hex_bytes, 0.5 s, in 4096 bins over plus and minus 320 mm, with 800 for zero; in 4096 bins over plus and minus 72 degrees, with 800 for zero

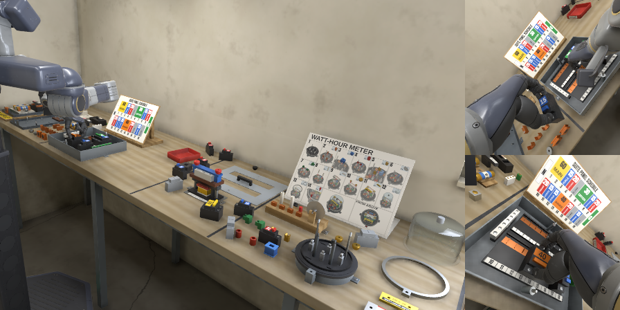R -753 586 1703, 0 100 2, 62 -1 79, 39, tips 15 19 124, 23 73 125, 6 73 125, -10 43 56, -22 42 51. L -907 452 1782, 0 100 1, -87 0 -49, 39, tips 15 -18 124, 24 -72 125, 6 -71 126, -10 -42 56, -22 -42 51. Base. Camera 658, 3 34 94, 100 -9 0

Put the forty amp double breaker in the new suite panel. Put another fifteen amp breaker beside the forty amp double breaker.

7F9800852800800800BF57FB7FC8028018048018008008008008008008008008008027FF7FF800800800C097F57FE800800800800800800800800800800800800800800800800
